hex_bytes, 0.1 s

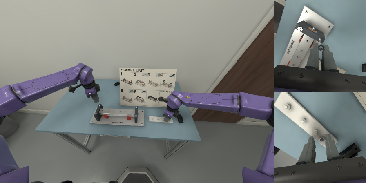R 209 585 318, 0 100 0, 63 0 78, 27. L -269 466 390, 0 100 0, -30 0 95, 12. Base. Camera 1481, 0 71 71, 100 0 0

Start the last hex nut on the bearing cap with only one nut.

80C7FA8197FF800725B6A800800800800800800FFF800800800
